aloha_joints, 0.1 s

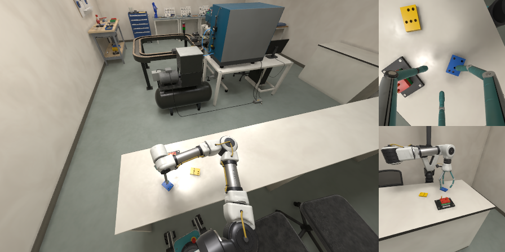R joints 99 31 -83 123 96 -97 -16, 490 -24 80, 1 -1 -100, -31 95 -1, 86, tips 0 -49 199, 43 24 200, -43 25 199. Torso joints 268. Camera 143 -37 945, 59 -26 -76, -41 -91 0
[1.724, 0.547, -1.442, 2.146, 1.671, -1.689, -0.278, 0.49, 0.000, -0.049, 0.199, 0.043, 0.024, 0.200, -0.043, 0.025, 0.199, 0.268]

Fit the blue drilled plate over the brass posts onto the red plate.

[1.690, 0.526, -1.493, 2.228, 1.629, -1.636, 0.072, 0.49, 0.000, -0.049, 0.199, 0.043, 0.025, 0.200, -0.043, 0.024, 0.199, 0.269]
